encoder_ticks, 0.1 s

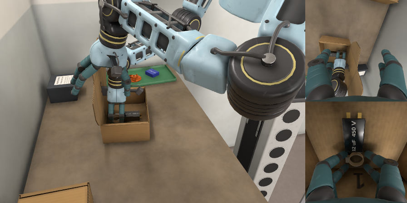R joints 23 -7 -35 60 5 -78 -56, 471 -26 21, 9 0 -100, -1 100 0, 37, tips 19 -27 131, 19 27 131, -19 27 131, -19 -27 131. L joints 39 45 -48 116 51 -86 -114, 482 152 250, 30 -17 -94, 93 26 25, 112, tips 19 66 131, 19 -66 131, -19 -66 131, -19 66 131. Torso joints 818. Base. Camera 393 693 554, -7 -83 -55, -100 8 -1
2315,1974,1646,2727,2108,1160,1411,37,19,-27,131,19,27,131,-19,27,131,-19,-27,131,2490,2558,1502,3363,2630,1073,756,112,19,66,131,19,-66,131,-19,-66,131,-19,66,131,818,0,0,2048

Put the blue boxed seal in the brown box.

2307,1984,1647,2791,2110,1109,1412,37,19,-26,131,19,27,130,-19,27,130,-19,-27,132,2490,2558,1502,3364,2630,1073,756,112,19,66,131,19,-66,131,-19,-66,131,-19,66,131,819,0,0,2048
